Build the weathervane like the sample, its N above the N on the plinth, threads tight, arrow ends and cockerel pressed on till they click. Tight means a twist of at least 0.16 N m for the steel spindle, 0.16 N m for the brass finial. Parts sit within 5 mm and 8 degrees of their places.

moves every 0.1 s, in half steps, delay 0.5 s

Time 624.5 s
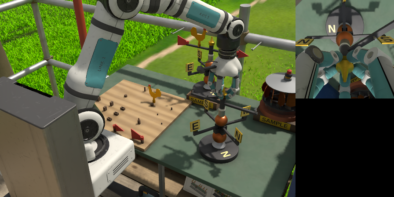C533 R561656498500600500572500569023t500481646i518494647m512516646r489516646l481494647e478553452

R497498496500606500500
R499498496500606500500
R499500496500604500500
R497500496500604500500i491505495r503492496l511501495
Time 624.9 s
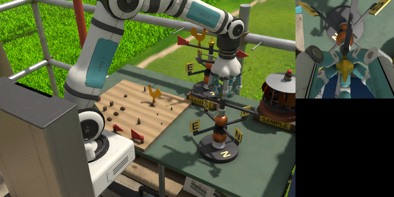C533 R561656498500600500600500506023t500480646i518494647m512516646r489516646l481494647e478553452

R497498496500606500500
R499498496500606500500
R497500496500606500500
R498500498500606500500
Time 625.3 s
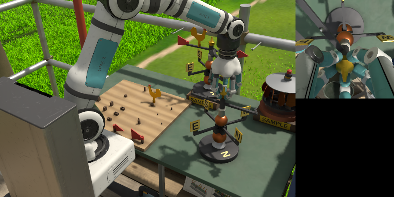C533 R561656498500600500568500426023t500480646i518493647m512516646r489516646l481494647e478553452

R498498498500606500500r505494497l511503495
R498498498500596500500
R498500498500578500500
R499500496500552500500
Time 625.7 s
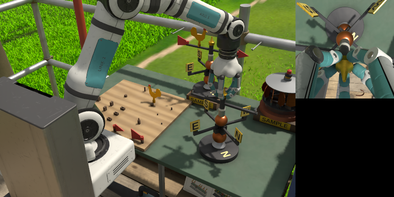C533 R561656497500600500505500400023t500480646i518494647m511516646r488515646l481493647e478553452

R499498496500524500500
hold
hold
R498500498500496498500t500505498i492503496m496494497r504495497l509502496
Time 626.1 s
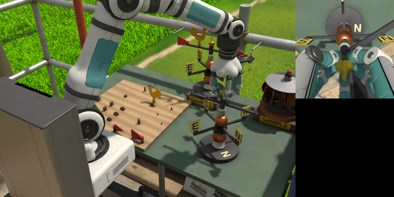C533 R561656498500600500436500423023t500480646i518494646m511516646r488515647l481494647e478553452

R498500498500492498500t500502500i497501499m498498499r501498499l503501499
R498498498500490500500t500499500i501500500m500501500r500501500l499500500
R500500498500488500500r500501500
R500500498500478500500m501500500r500501500
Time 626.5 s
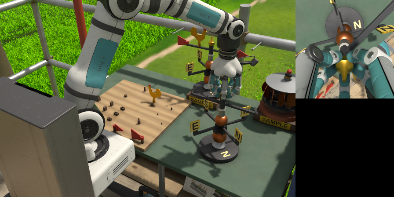C533 R561656497500600500424500435023t500480646i518494646m511516646r488515647l481493647e478553452

R498500498500464500500t500499500i501499500m501500500r500501500l499500500
R498500498500436500500t500497500i503499500m502502500r499502500l497499500
R498498498500410500500t500495500i506498500m503504500r497504500l494498500
R500498498500398500500t500496500r498504500l496499500
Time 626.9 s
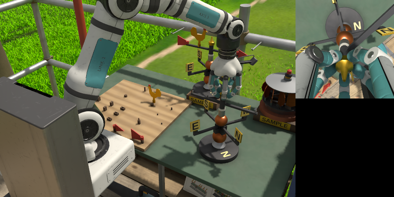C533 R561656497500600500428500430026t500479647i519494647m512517647r487516647l480493648e478553452

R500500498500394500500t500498500i503499500l498500499
R499500496500394500500
R497498496500394500500
R498498498500394500500
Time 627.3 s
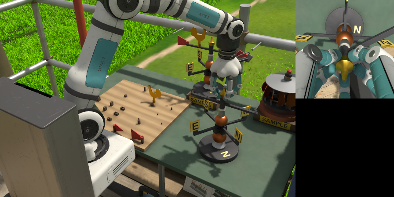C533 R561656497500600500468500405031t500476647i522493647m513519647r486518647l477492648e478553452

R498500498500394500500
R500500498500394500500
R500500498500394500500
R500500498500396500500
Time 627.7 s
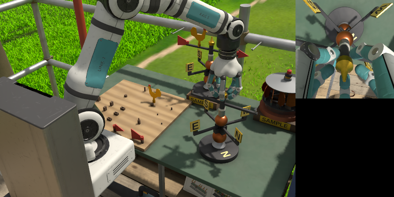C533 R561656497500600500545500411036t500474647i525492647m515521647r485521647l476492647e478553452

R498498498500396500500
R498498498500394500500
R498500498500394500500
R500500498500394500500
